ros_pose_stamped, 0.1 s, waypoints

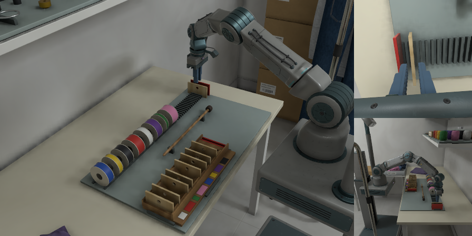R 681 -206 99, -1 0 -100, -10 99 0, 17. Base. Camera -146 1001 897, 51 -65 -57, -79 -61 -2
pose: {position: {x: 0.6814, y: -0.2062, z: 0.0992}, orientation: {x: 0.052, y: -0.999, z: -0.001, w: 0.004}}
gripper: {position: 0.0172}
base: {forward: 0.0000, left: 0.0000, turn_left: 0.000}

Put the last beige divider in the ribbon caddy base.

pose: {position: {x: 0.6814, y: -0.2062, z: 0.0742}, orientation: {x: 0.053, y: -0.999, z: -0.001, w: 0.003}}
